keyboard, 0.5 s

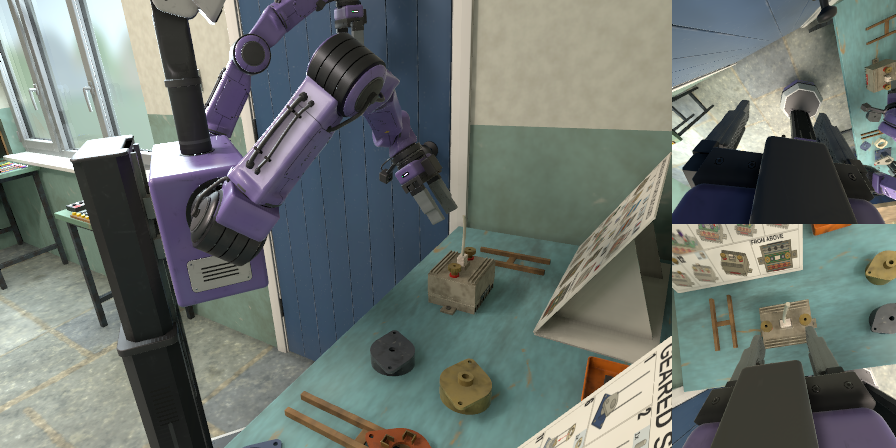R 199 351 895, 47 82 -33, -58 0 -82, 60. L 39 40 1317, 0 100 0, 34 0 -94, 94. Base. Camera 543, -3 37 93, 100 8 0

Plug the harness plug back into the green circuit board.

esc
